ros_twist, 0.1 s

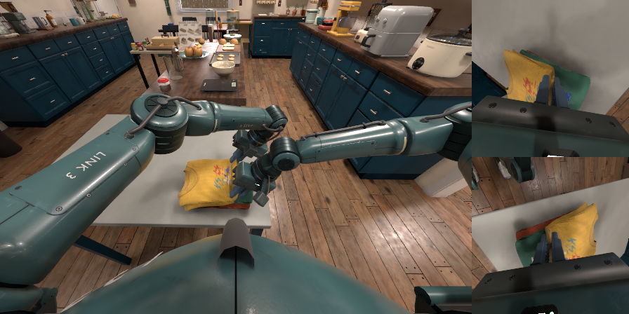R 362 2 873, 1 53 -85, -2 85 53, 7. L 502 5 876, 1 54 -84, 0 -84 -54, 8. Base. Head 0 46. Camera 110 0 1300, 69 0 -72, 0 -100 0

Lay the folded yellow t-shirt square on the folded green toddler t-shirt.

right_twist: {linear: {x: 0.006, y: -0.005, z: -0.001}, angular: {x: 0.00, y: 0.00, z: 0.00}}
right_gripper: {position: 0.004}
left_twist: {linear: {x: 0.004, y: -0.005, z: -0.001}, angular: {x: 0.00, y: 0.00, z: 0.00}}
left_gripper: {position: 0.007}
cmd_vel: {linear: {x: 0.000, y: 0.000}, angular: {z: 0.00}}
head: {pan: 0.00, tilt: 0.00}
